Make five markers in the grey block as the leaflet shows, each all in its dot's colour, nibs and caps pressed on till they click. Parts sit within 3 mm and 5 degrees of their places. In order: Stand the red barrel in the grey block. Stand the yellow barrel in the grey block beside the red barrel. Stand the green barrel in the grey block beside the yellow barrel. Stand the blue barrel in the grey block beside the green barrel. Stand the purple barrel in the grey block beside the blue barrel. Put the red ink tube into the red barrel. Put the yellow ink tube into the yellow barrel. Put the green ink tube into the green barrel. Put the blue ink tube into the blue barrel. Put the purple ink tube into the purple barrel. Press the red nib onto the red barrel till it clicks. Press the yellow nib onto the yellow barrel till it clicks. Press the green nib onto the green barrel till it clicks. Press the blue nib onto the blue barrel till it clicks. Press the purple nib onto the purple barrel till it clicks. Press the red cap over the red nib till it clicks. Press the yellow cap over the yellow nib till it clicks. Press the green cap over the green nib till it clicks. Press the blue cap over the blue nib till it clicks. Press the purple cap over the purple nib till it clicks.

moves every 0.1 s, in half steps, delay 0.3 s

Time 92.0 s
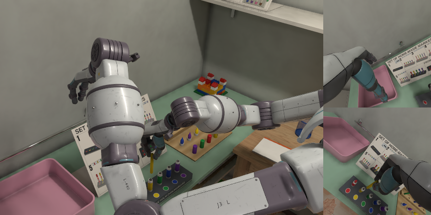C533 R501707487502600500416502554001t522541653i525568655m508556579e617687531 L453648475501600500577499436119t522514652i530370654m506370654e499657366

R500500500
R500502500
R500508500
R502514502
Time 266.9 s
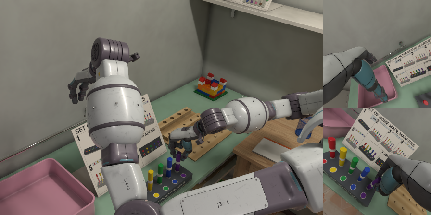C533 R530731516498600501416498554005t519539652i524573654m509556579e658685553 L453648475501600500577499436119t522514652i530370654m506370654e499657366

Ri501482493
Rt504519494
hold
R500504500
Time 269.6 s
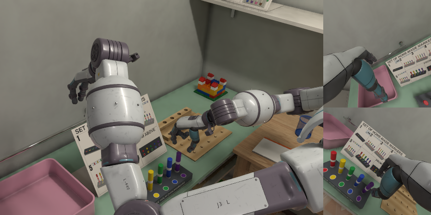C533 R533714513487599508417485553031t521522653i522593654m509554592e659681556 L453648475501600500577499436119t522514652i530370654m506370654e499657366

R550506467515500523500e557518488
R554506465513500519500e553518485
R548504469507500510500
R535506478
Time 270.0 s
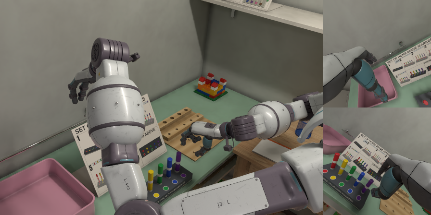C533 R542713508468593520422462550031t521522653i522593654m509554592e671686554 L453648475501600500577499436119t522514652i530370654m506370654e499657366

R517502489
R504504496500500500500
Rm500500501
hold
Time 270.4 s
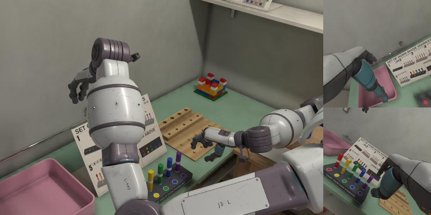C533 R551714502462589524425455548031t521522653i522593654m509554592e680689551 L453648475501600500577499436119t522514652i530370654m506370654e499657366

hold
hold
hold
hold
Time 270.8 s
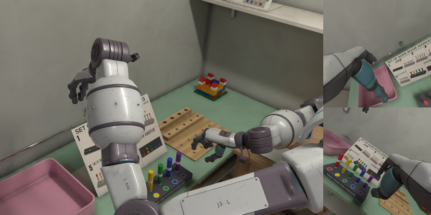C533 R551714502462589524425455548031t521522653i522593654m509554593e681689551 L453648475501600500577499436119t522514652i530370654m506370654e499657366

hold
hold
hold
hold
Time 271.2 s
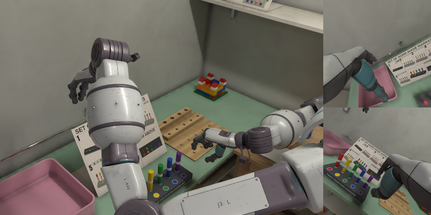C533 R551714502462589524425455548031t521522653i522593654m509554593e681689551 L453648475501600500577499436119t522514652i530370654m506370654e499657366

hold
hold
hold
hold
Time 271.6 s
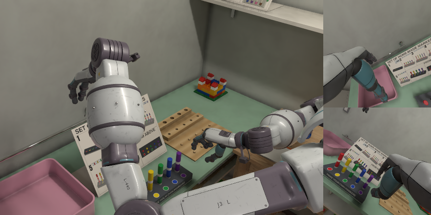C533 R551714502462589524425455548031t521522653i522593654m509554593e681689551 L453648475501600500577499436119t522514652i530370654m506370654e499657366

done
